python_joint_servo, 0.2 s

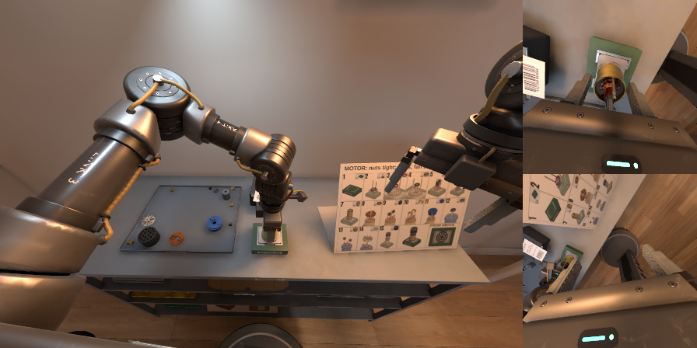R joints 150 41 -113 133 -74 44 -141, 359 -267 340, 0 0 -100, -64 -77 0, 110. L joints 106 -1 -112 107 -64 9 -67, 431 12 84, 0 0 -100, -100 -10 0, 64. Torso joints 687. Base. Camera 133 9 589, 73 8 -67, 11 -99 0
right.servo_j([2.611, 0.720, -1.966, 2.318, -1.288, 0.775, -2.469])
right.gripper.move(0.110)
left.servo_j([1.846, -0.010, -1.955, 1.874, -1.125, 0.156, -1.178])
left.gripper.move(0.064)
torso.move(0.687)
base.move(0.000, 0.000, 0.000)

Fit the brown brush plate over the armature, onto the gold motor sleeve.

right.servo_j([2.612, 0.720, -1.965, 2.320, -1.287, 0.775, -2.468])
left.servo_j([1.862, -0.006, -1.944, 1.881, -1.131, 0.171, -1.173])
